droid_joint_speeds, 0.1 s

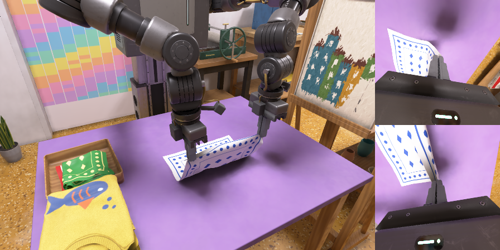R joints 98 15 -122 87 -56 12 -107, 565 -133 926, 0 10 -99, 100 -1 0, 1. L joints 98 10 -122 83 -61 12 74, 567 120 927, 0 0 -100, 100 0 0, 2. Torso joints 791. Base. Camera 1015 -375 1335, -76 39 -52, 46 89 0

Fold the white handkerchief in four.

[-0.01, 0.01, 0.01, 0.07, 0.00, -0.05, 0.05, 1.00, -0.01, 0.03, 0.02, 0.10, 0.00, -0.06, 0.06, 1.00, 0.000, 0.000, 0.000, 0.00]
